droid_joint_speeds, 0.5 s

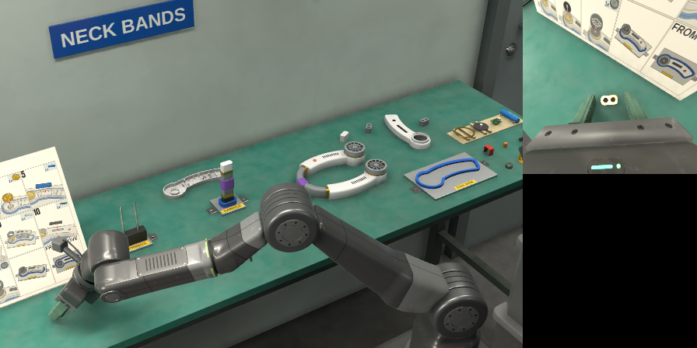R joints -66 61 41 -20 45 34, 499 705 822, 45 40 -80, 67 -74 0, 52. Torso joints 271. Base. Camera -733 936 1974, 71 -42 -57, -51 -86 0

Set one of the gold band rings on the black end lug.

[0.00, 0.00, 0.00, 0.00, 0.00, 0.00, 0.89, 0.000, 0.000, 0.000, 0.000]
